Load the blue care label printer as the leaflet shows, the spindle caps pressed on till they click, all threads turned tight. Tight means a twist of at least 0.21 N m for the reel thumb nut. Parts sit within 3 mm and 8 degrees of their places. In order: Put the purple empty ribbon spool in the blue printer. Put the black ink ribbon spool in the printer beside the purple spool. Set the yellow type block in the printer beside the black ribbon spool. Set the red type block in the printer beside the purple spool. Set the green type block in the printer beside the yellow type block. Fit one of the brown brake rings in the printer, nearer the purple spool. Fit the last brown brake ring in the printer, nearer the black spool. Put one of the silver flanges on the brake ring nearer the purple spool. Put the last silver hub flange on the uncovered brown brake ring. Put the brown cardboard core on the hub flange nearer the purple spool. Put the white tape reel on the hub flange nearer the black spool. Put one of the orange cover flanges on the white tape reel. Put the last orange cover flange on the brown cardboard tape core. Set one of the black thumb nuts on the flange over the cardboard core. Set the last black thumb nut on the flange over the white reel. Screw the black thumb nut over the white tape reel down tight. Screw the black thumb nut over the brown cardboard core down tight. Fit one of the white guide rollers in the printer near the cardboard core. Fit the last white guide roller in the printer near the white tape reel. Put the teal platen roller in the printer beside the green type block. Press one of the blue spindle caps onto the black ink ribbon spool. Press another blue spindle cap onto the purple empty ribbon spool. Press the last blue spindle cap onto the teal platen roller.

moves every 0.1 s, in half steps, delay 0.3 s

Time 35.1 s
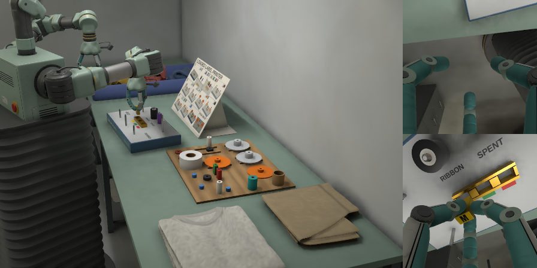C523 R432685757500600499442499419009t500486647i508505646m488507647e455615691 L377650781500600500567500425061t500539646i533481647m467481647e312601804

hold
R502498492505500503500t499509496i498498499m509490494
R505500489509500506500t499508496i499499499m508491495
R505504489510502509500t499508496
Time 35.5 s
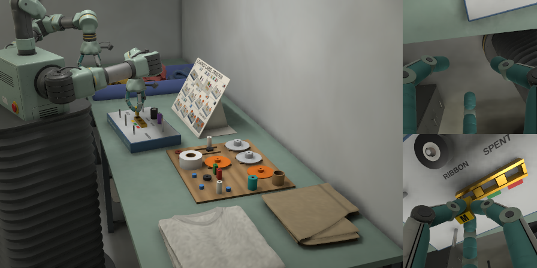C523 R431687759500600500442500418010t500486647i508505646m488507647e454617693 L378650781500600500567500425061t500539646i533481647m467481647e312601804

R505506491t499508496
R502512494t499508496
R501516496
R499522498
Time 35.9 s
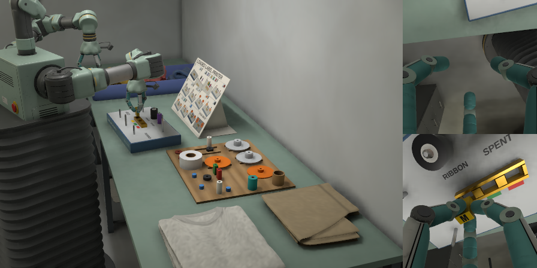C523 R431688758497600503442501419010t500486647i509505646m488507647e456618691 L378650781500600500567500425061t500539646i533481647m467481647e312601804

R499526498
R499522496
R499516496
hold
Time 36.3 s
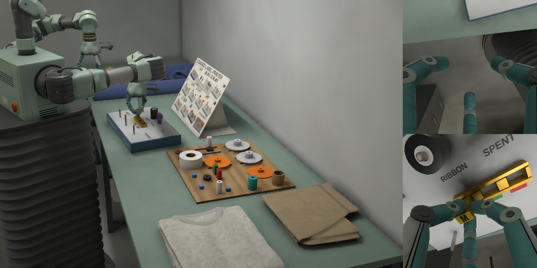C523 R431691758496600504442501419010t500486647i509505646m488507647e457620690 L378650781500600500567500425061t500539646i533481647m467481647e312601804

hold
hold
hold
R501498498t500504498m504495497
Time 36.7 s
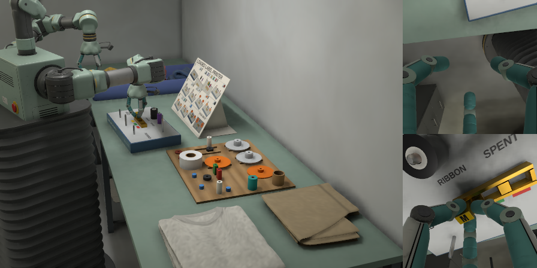C523 R431693758496600504442501419010t500486647i509505646m488507647e457622690 L378650781500600500567500425061t500539646i533481647m467481647e312601804

Rt500501500i499500500m501500500
R501490498t500499500i501501500m499501500
R499478498t500497500i503502500m498501500
R499458498t500496500i504502500m497501500
R502440492500502500500t500492499i509505500m493503499
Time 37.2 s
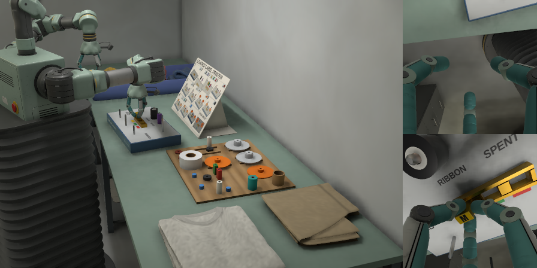C523 R431694758496600504442501419011t500485647i509505646m487508647e457623690 L378650781500600500567500425061t500539646i533481647m467481647e312601804

R524428465498522499500t500485499i516509500m487507499
R552424431498544499500t500488500
R580424395496562501500i510506500
R599426371496570501500
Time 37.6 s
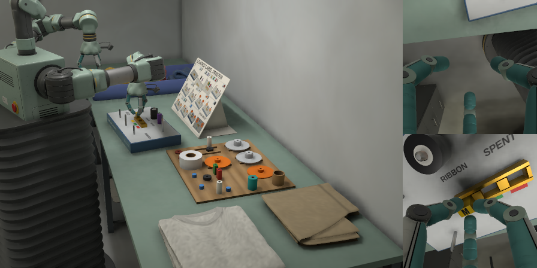C523 R431690758496600504442501419017t500482647i512507646m485509647e457620690 L378650781500600500567500425061t500539646i533481647m467481647e312601804

R609436357496572501500t500499500
R613448350496572501500
R614464346496574501500
R616480345496574501500
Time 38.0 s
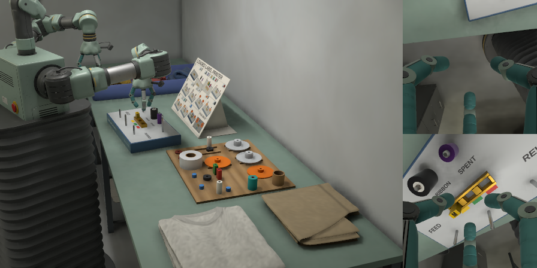C523 R441678746497600504422500437047t500469647i527515646m473516646e465612677 L378650781500600500567500425061t500539646i533481647m467481647e312601804

R618500345498574501500
R618516345498574501500
R618528347498572501500
R616536347496572501500
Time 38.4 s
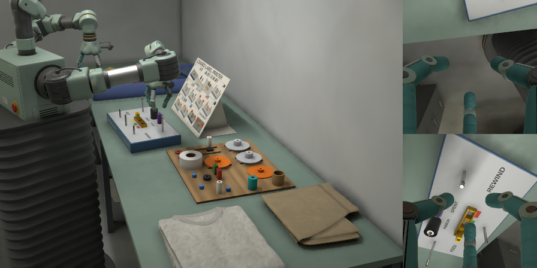C523 R459671723498600503404499472048t500468647i527516646m473516646e473609652 L378650781500600500567500425061t500539646i533481647m467481647e312601804

R616540347496572501500
R615544349496574499500
R615544349496574499500
R615546349496574499500
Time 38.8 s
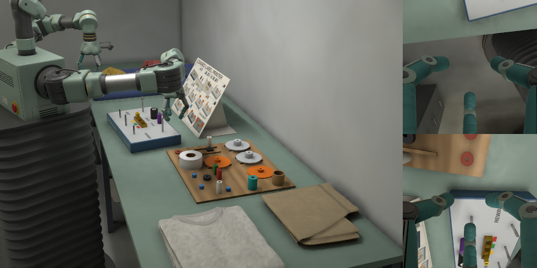C523 R478675700498600503401498510048t500468647i527516646m473516646e475613628 L378650781500600500567500425061t500539646i533481647m467481647e312602804

R615546349496574499500
R612548352497574497500
R603548362497572497500
R593546378497572497500
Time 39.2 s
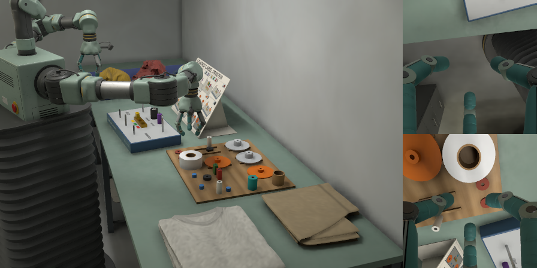C523 R496682677498600502412498548048t500468647i527516646m473516646e473618609 L378650781500600500567500425061t500539646i533481647m467481647e312602804

R571538405499572498500
R549532432499570498500
R524520463499552498500
R511508482
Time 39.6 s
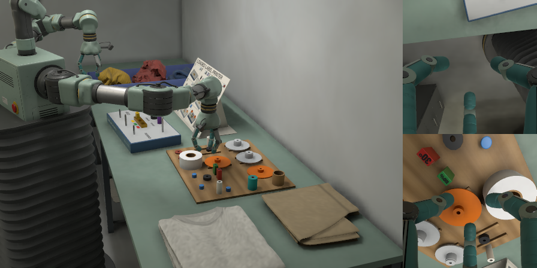C523 R513690655499600501437499578048t500468647i527516646m473516646e469622600 L378650781500600500567500425061t500539646i533481647m467481647e312602804

R502500494
hold
hold
hold
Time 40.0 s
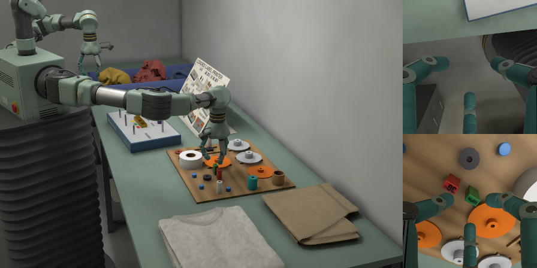C523 R520694646500600500464500593048t500468647i527516646m473516646e469624598 L378650781500600500567500425061t500539646i533481647m467481647e312602804

hold
hold
R495496503e506494510
R495496505
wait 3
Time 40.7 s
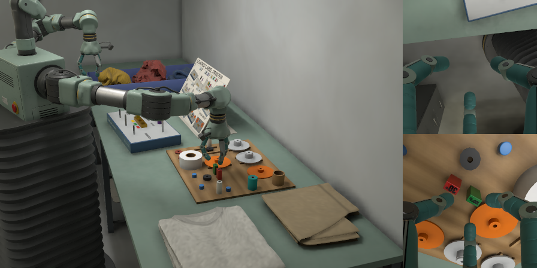C523 R520694646500600500466500594048t500468647i527516646m473516646e469624598 L378650781500600500567500425061t500539646i533481647m467481647e312601804

hold
R499494498500472500500 Lt500495500i495503500m504503500
R500492494500444500500
R501492488500418500500 Lm505503500
R501492482500408500500 Li497502499m503502499
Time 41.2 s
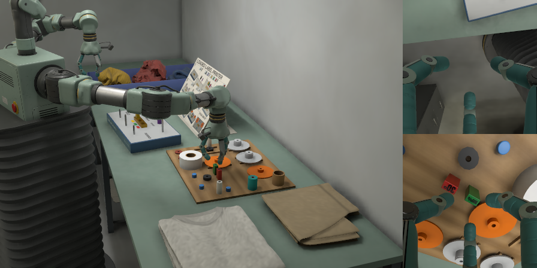C523 R520694647500600500466500594048t500468647i527516646m473516646e469624598 L378650781500600500567500425061t500539646i533481647m467481647e312601804

R501494480500404500500 Lt500493498i491505497m509505497
R502494478500402500500 Lt500498499i497502499m503501499
R501496480500402500500 Lt500495499i493504498m507504498
R501496480500402500500 Lt500502502i504498502m496498502
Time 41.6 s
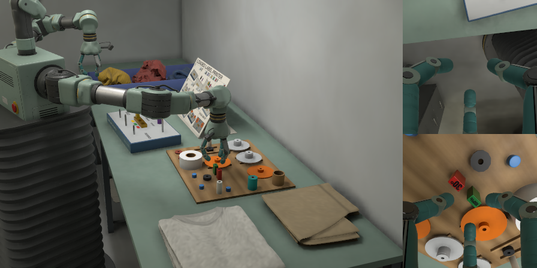C523 R520694646500600500436500577048t500468647i527516646m473516646e469623598 L378650781500600500567500425050t500534646i529484647m472484647e312601804

R501498480500402500500
R503498480500404500500 Lt500503501
R503498480500404500500 Lt500501500
R501500480500404500500 Li501499500
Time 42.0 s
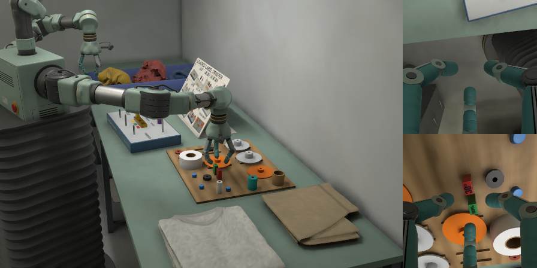C523 R521694642500600500406500535048t500468647i527516646m473516646e468622596 L378650781500600500567500425039t500529646i523487645m477487645e312601804

R501500482500402500500
R500502484500402500500
R501500488501402498500
R500500492501408498500e503492505 Le502500501
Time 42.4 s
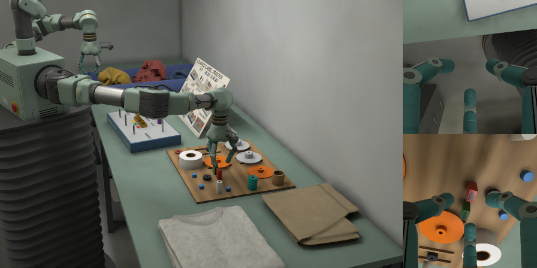C523 R522694640500600500400500491048t500468647i527516646m473516646e468622595 L378650781500600500567500425048t500532647i527485647m472484647e312601804

R499500496501432498500
R496498499500460500500
hold
hold
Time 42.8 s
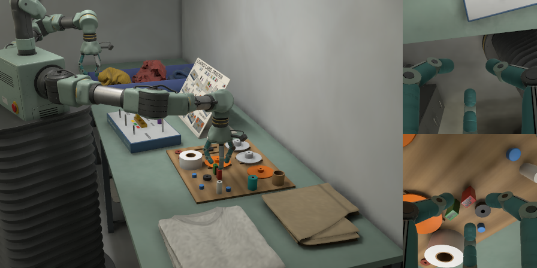C523 R522695637500600500422500437048t500468647i527516646m473516646e467622594 L378650781500600500567500425048t500532647i528484647m472484647e312601804

hold
hold
R498508499500502500500t500504500i497498500m503498500 L510496503500482500500
R498520499500506500500t500505500m504498500 L524494504500466500500
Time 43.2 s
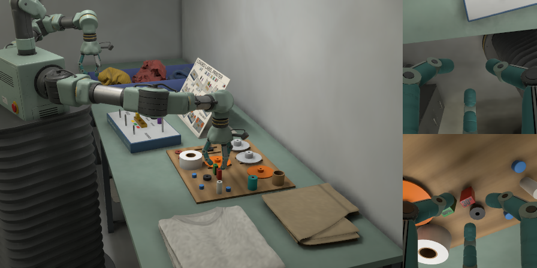C523 R522695637500600500434500425048t500468647i527516646m473516646e467621594 L378650781500600500567500425048t500532647i528484647m472484647e312601804

R498532499500508500500t500505500i497498500m504498500 L542500507500450500500
R498536499500508500500t500505500i497498500m504498500 L554508508500444500500
R498532499500506500500t500505500i497498500m504498500 L561516510500442500500
R498526499500506500500t500505500i497498500m504497500 L565520511501442498500
R498518499t500505500i497498500m504497500 L563524513501442498500
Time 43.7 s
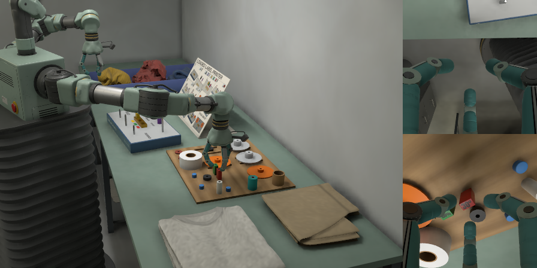C523 R522697637500600500433500426040t500473647i525514646m476514646e467622595 L381650781500600500576500435048t500532647i528484647m472484647e315601804

R496510499t500505500i496498500m504497500 L563526513501442498500
R496504499t500505500m504498500 L561528510500442500500
Rt500505500i496498500m504498500 L563528511500444500500
Rt500505500i496498500m504498500 L561530510500444500500
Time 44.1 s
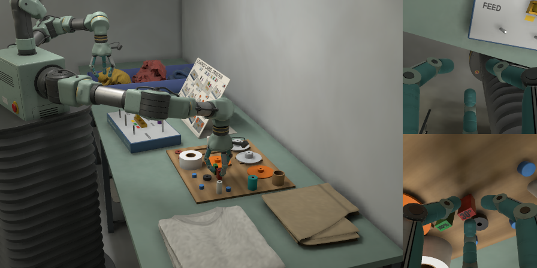C523 R522702637500600500431500428031t500478647i522512646m480512646e468624596 L390652783500600500591500458048t500532647i528484647m472484647e324604803

Rt500505500m504498500 L561532512501442498500
Rt500503500i496498500m504497500 L560534510501442498500
Rt500500499m499500500 L559534512501442498500
Rt500499499i496498500m499500499 L560534510501442498500
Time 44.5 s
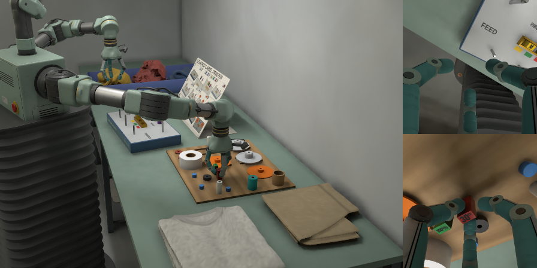C523 R522704637500600500430500429021t500484647i518510646m484509646e468624596 L400657785499600499599501487048t500532647i528484647m472484647e333607802

Ri496498500 L560536510502442501500
Ri496498500 L558538509500442500500
R498494501i496497500 L555540511500442500500
R498482501i496497500 L549538509501444498500
